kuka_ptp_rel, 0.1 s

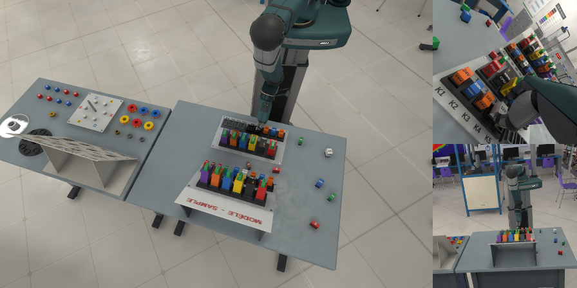R joints 23 76 138 -72 -15, 324 -107 63, -3 -16 -99, 98 -19 0, 12, tips 15 28 124, 16 64 125, 7 45 63. Torso joints 858. Base. Camera 1026 -186 1044, -51 -10 -86, -11 99 -5

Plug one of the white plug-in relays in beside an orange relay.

PTP_REL {A1 0.16, A2 0.20, A3 -0.19, A4 -0.01, A5 -0.12}
GRIP(0.0)
